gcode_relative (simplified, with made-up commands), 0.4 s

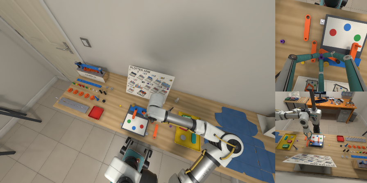R 467 32 917, 0 0 -100, 20 98 0, 12, tips 0 -11 198, 10 6 199, -11 7 200. Base. Camera 238 27 1680, 44 24 -87, 47 -88 0

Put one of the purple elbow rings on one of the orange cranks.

G91 G1 X-0.7 Y-0.1 Z-3.8 A0.0 B0.0 C0.0 S0.0
